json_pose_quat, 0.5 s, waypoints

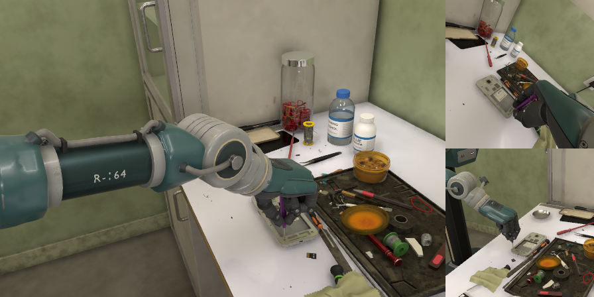R 611 -344 62, 11 8 -99, 96 25 13, 0, tips 15 39 124, 24 55 126, 6 51 125, -10 41 61, -21 40 55. Camera 398 -757 447, 26 83 -49, 94 -33 -8
{"arm": {"position": [0.611, -0.344, 0.062], "rotation": [0.021, 0.608, 0.791, 0.065], "gripper": 0.000, "thumb": [0.015, 0.039, 0.124], "index": [0.024, 0.055, 0.126], "middle": [0.006, 0.051, 0.125], "ring": [-0.010, 0.041, 0.061], "little": [-0.021, 0.040, 0.055]}}

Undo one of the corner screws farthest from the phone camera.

{"arm": {"position": [0.611, -0.341, 0.062], "rotation": [0.037, 0.814, 0.577, 0.060], "thumb": [0.015, 0.042, 0.123], "index": [0.024, 0.053, 0.125], "middle": [0.006, 0.050, 0.124], "little": [-0.021, 0.040, 0.056]}}
